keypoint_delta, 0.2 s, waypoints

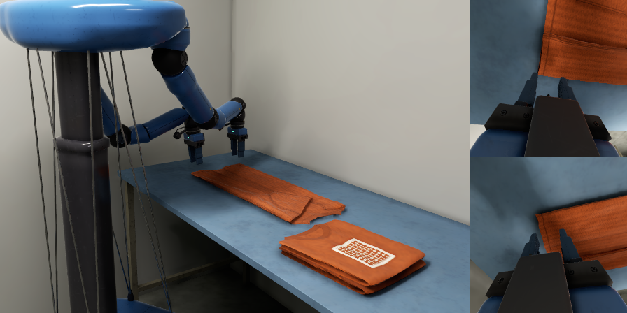R 20 562 2136, 3 100 -4, 56 -6 -82, 44. L -163 561 2009, 10 99 0, 56 -6 -82, 43. Base. Camera 1435, 0 26 97, 100 -1 0

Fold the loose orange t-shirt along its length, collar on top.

R500501500 L499500501 B500500500
